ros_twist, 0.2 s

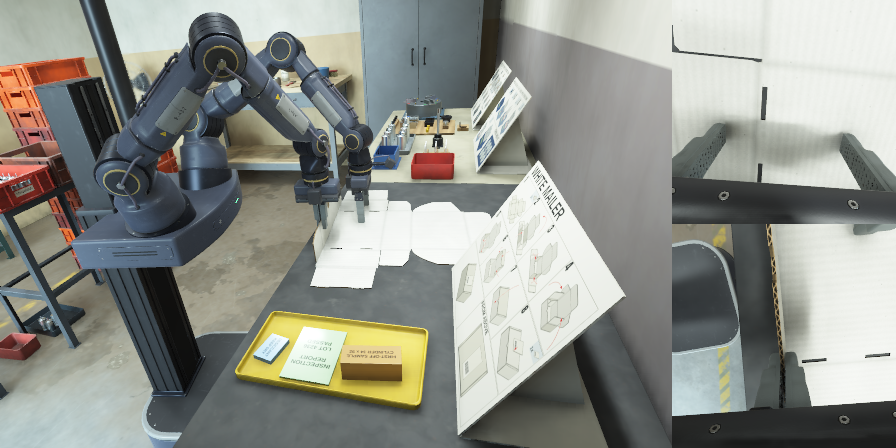R 443 -44 62, 1 0 -100, 100 -9 1, 2. L 546 122 18, 1 -1 -100, -8 -100 1, 110. Base. Camera 609 -971 541, -12 88 -46, 99 9 -9

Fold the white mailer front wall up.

right_twist: {linear: {x: 0.005, y: -0.002, z: 0.000}, angular: {x: 0.03, y: 0.02, z: 0.02}}
right_gripper: {position: 0.022}
left_twist: {linear: {x: -0.001, y: 0.003, z: -0.022}, angular: {x: 0.00, y: 0.00, z: 0.00}}
left_gripper: {position: 0.110}
cmd_vel: {linear: {x: 0.000, y: 0.000}, angular: {z: 0.00}}
